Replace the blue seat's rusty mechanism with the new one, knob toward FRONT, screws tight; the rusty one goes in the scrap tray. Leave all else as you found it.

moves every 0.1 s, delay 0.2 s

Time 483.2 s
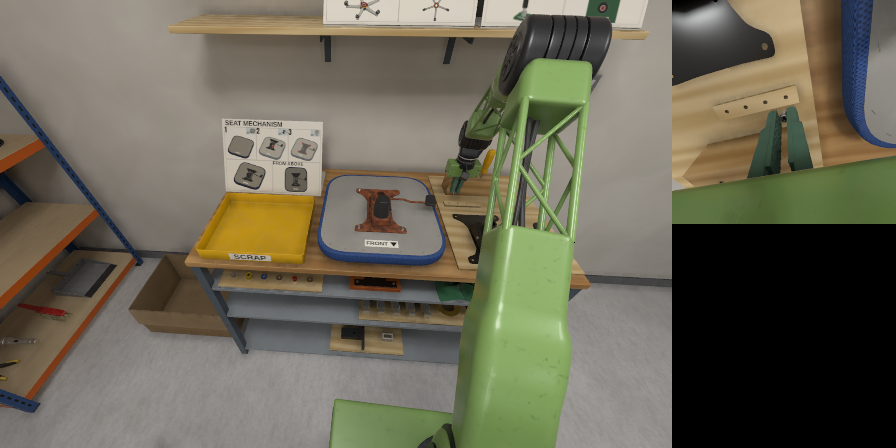C545 R617676468500600500400500505010e591538384

R538510498
R524509498
R511511499
R502506500
hold
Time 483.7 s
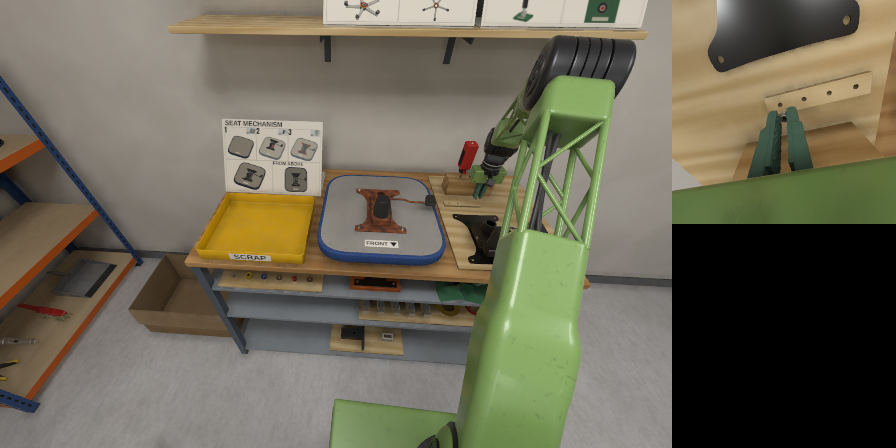C545 R639682467500600500400500505010e604545384

R500500500
hold
R500500500
hold
hold
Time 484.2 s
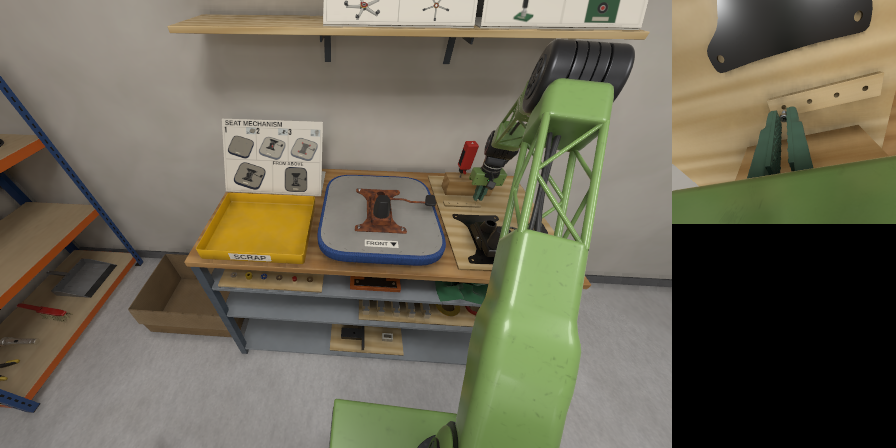C545 R639683467500600500400500505010e605546385

hold
R500503500
R500506500
R500507500
R500506500
R500505500
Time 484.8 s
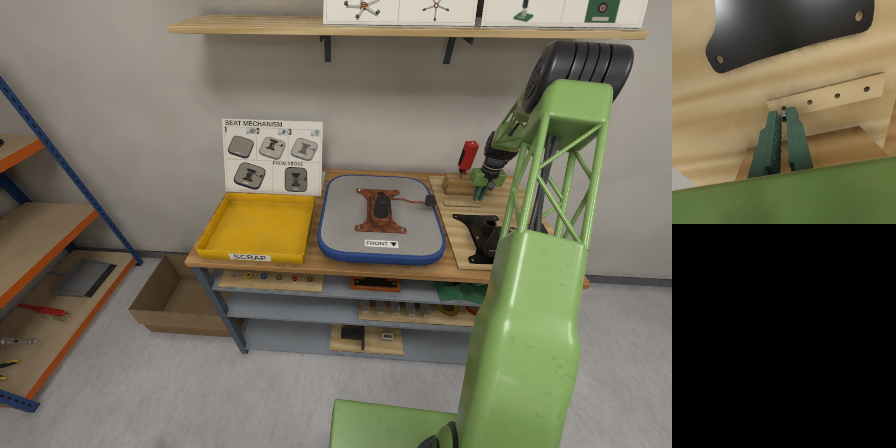C545 R639685467500600500400500505010e605546385

R500505500
R500504500
R500504500
R500504500
R500503500
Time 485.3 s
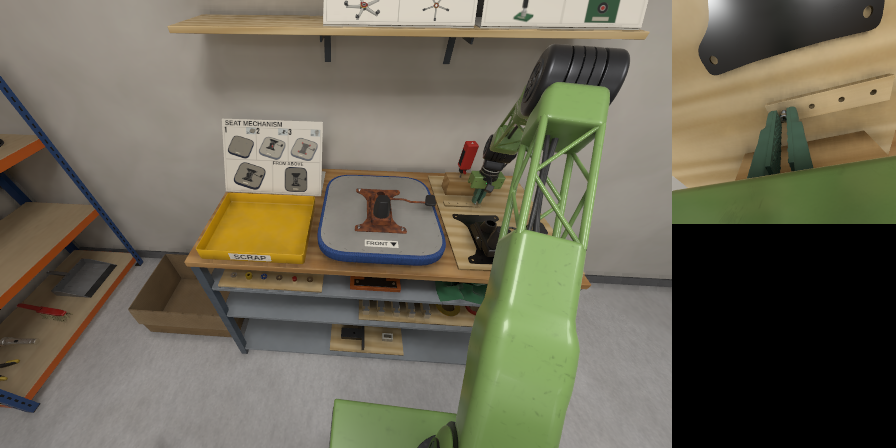C545 R639687467500600500400500505010e606548386

hold
hold
hold
R500500500500500500510
hold
hold
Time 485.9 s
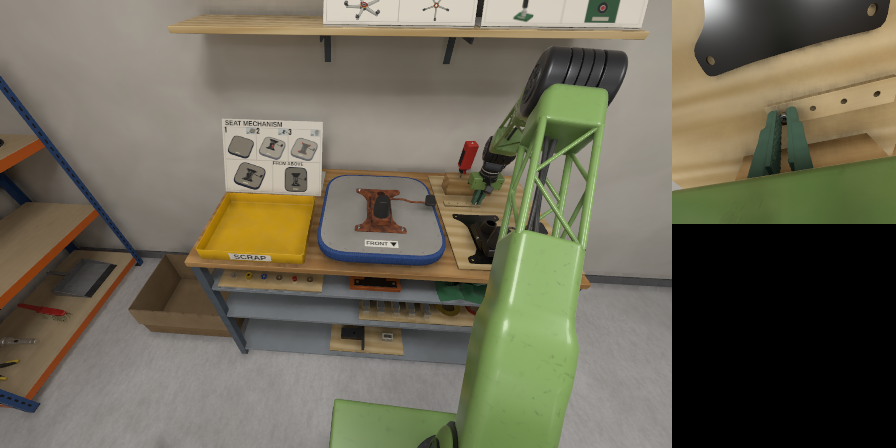C545 R639688467500600500400500505010e606549387

hold
R500497500
R500490500
R494485500
R484484501
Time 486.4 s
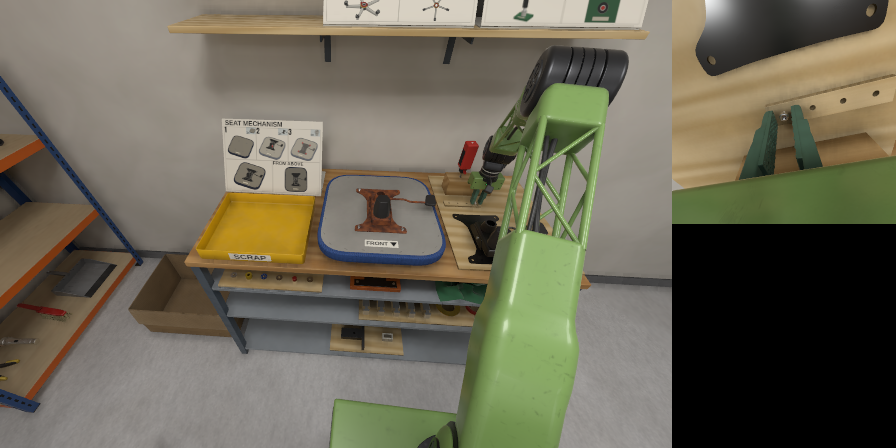C545 R639687467500600500400500505020e606548386

R471485503
R459486503
R451487502
R448487503
R448487503
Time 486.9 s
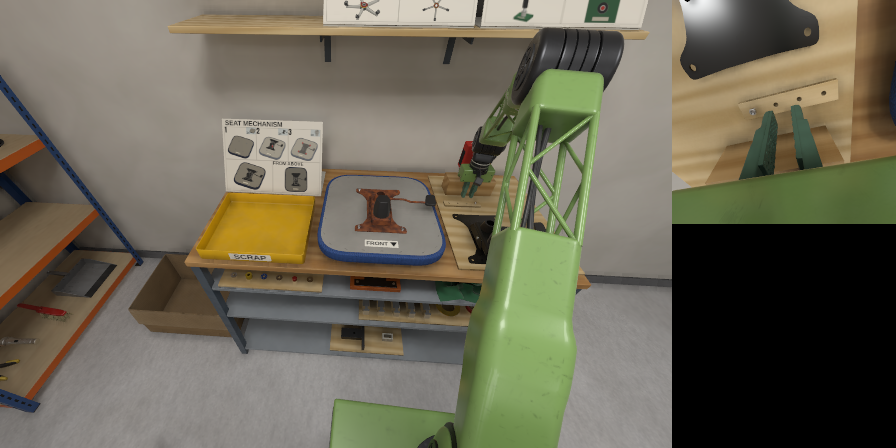C545 R625679468500600500400500505020e598542385

R449490504
R448492503
R447494503
R447495503
R448496503
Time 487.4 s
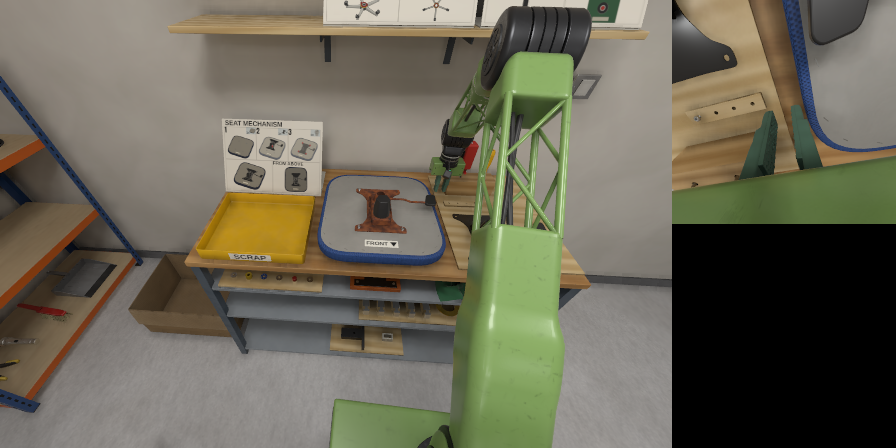C545 R596674469500600500400500505020e580534384

R448495503
R447496504
R447496504
R447497503
R447497503
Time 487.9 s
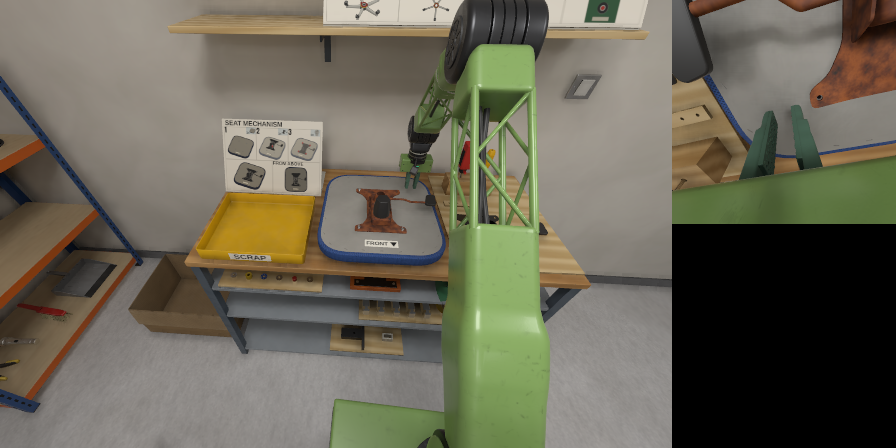C545 R570671471500600500400500505020e562531385

R447497503
R448497504
R448497503
R450498503
R455498503
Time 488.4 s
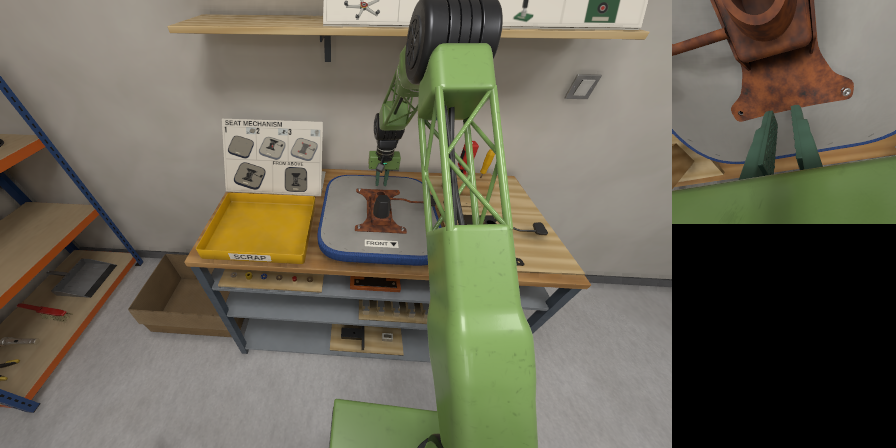C545 R539669473500600500400500505020e545531385

R467501502
R482506501
R493507501
hold
hold
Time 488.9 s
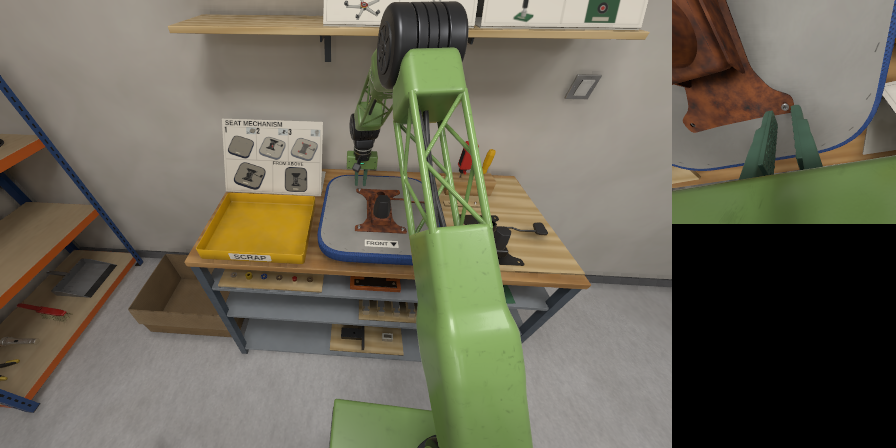C545 R521670473500600500400500505020e532533385

hold
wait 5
R501500500
hold
hold
hold
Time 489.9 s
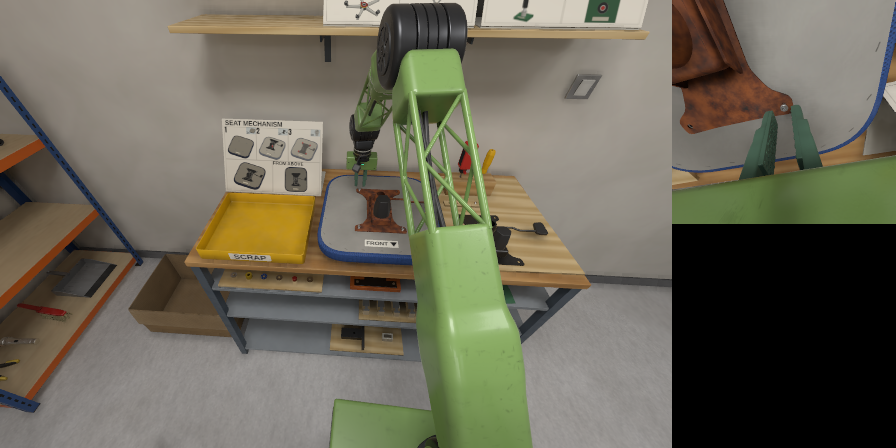C545 R521671474500600500400500505020e532533386

R500503500
R500506500
R500510500
R501512500
R501511500
R500508499
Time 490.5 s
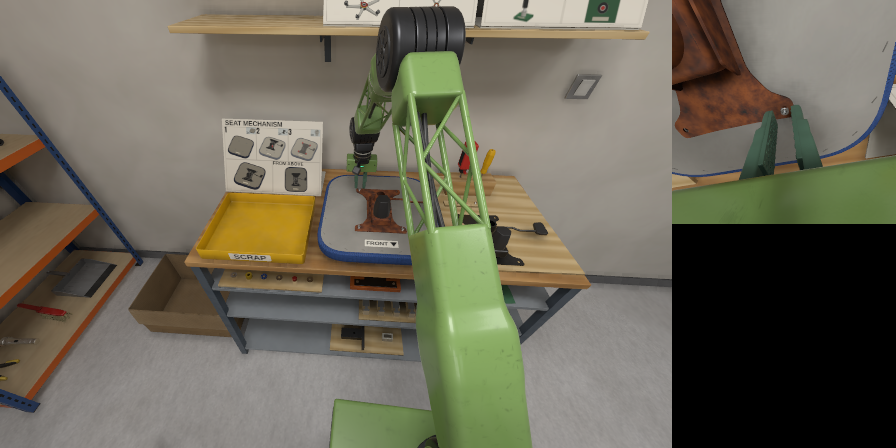C545 R521674474500600500400500505020e532534387

R500504499
hold
hold
R500499501500500500480
hold
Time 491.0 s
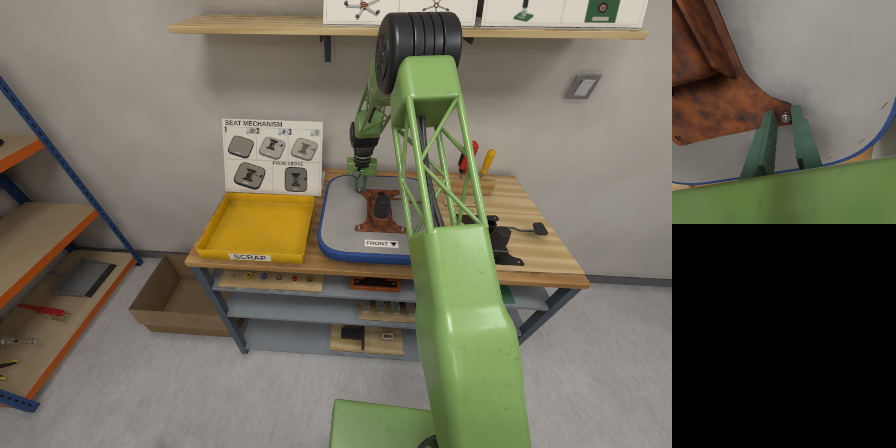C545 R521677473500600500400500505020e532536388

R500500500
hold
hold
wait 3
R501497500
R501494500
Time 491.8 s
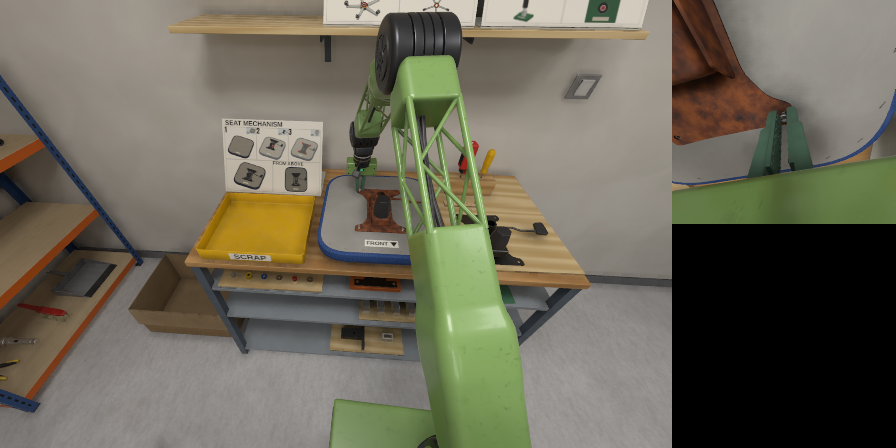C545 R521677473500600500400500505010e532536388

R501489499
R502486499
R510485499
R521486499
R537491498
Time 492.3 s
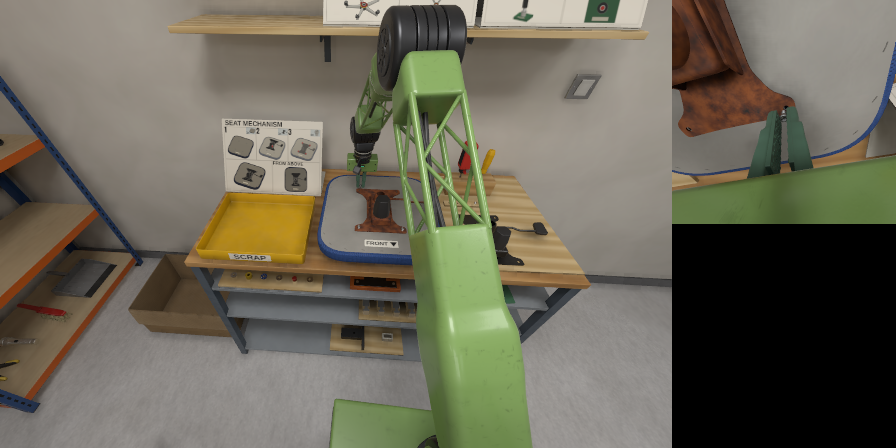C545 R522672473500600500400500505010e533534386

R548496497
R554500497
R554501496
R554501496
R555501497
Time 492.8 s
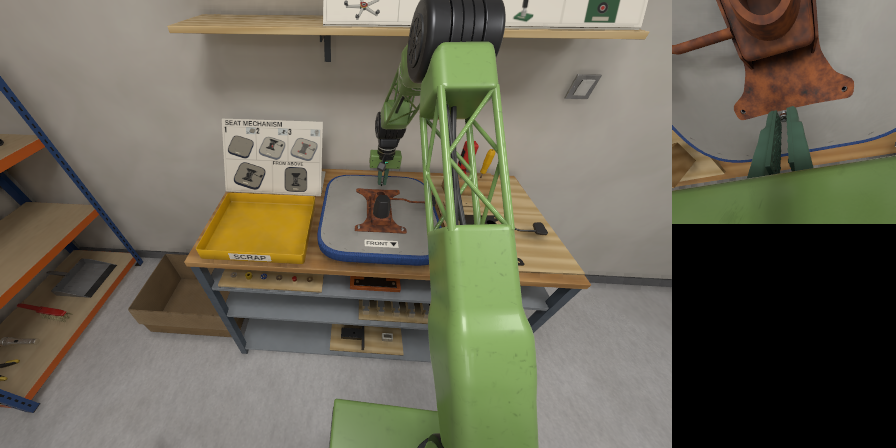C545 R542669472500600500400500505010e545530384

R555502497
R554503497
R554504497
R554504496
R554505496
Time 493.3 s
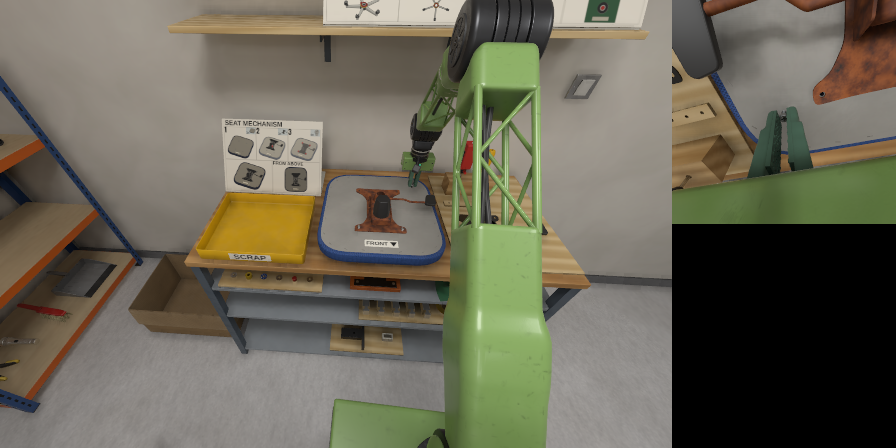C545 R575670470500600500400500505010e563530384

R554506497
R554509497
R553511497
R552513497
R552515496
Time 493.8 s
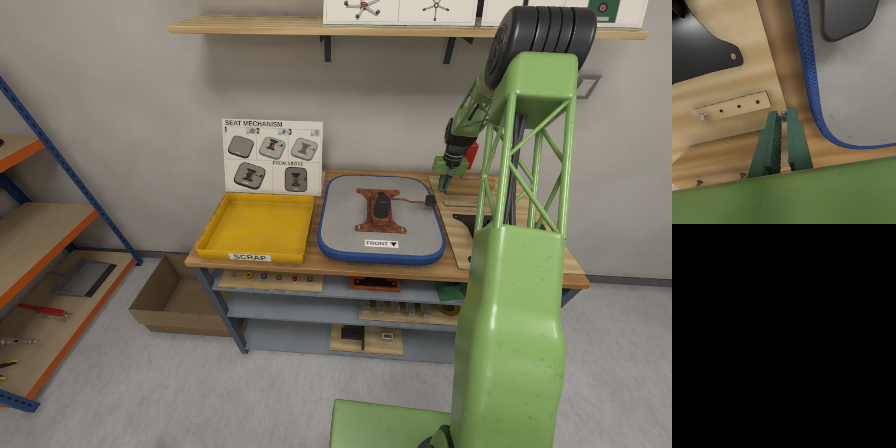C545 R604674469500600500400500505010e581534384

R548514497
R540512498
R525512498
R512511499
R503507500
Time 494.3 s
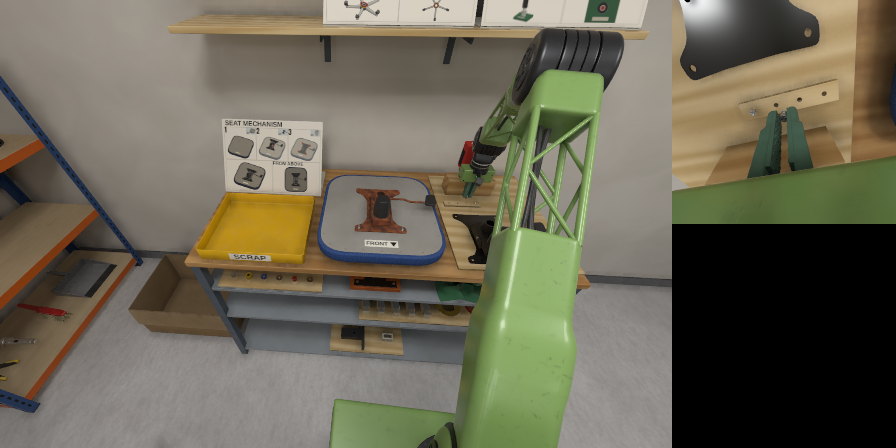C545 R629681467500600500400500505010e598542385

hold
hold
hold
hold
R500503500
R500506501
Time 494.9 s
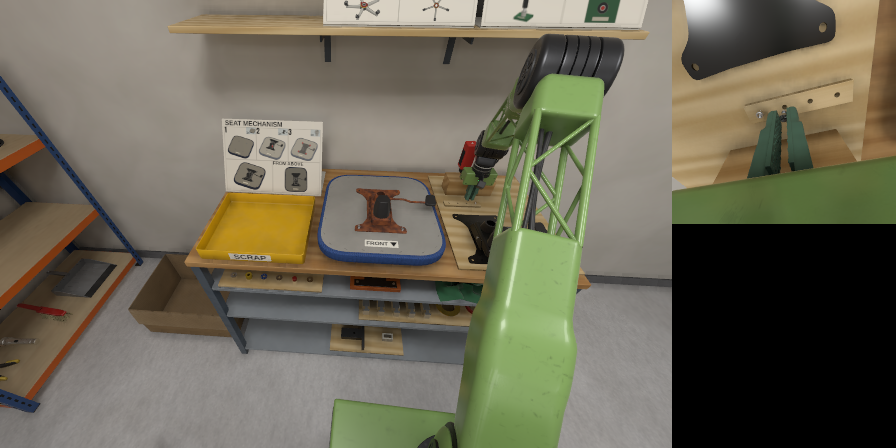C545 R631683467500600500400500505010e600544386

R500508501
R499506500
R500504500
R500504500
R500504500
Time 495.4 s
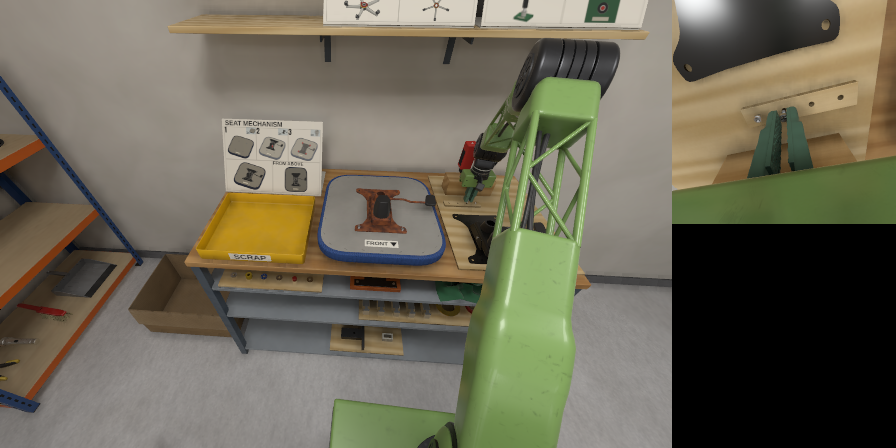C545 R631686467500600500400500505010e600546387

R500504500
R500503500
R500503500
hold
hold
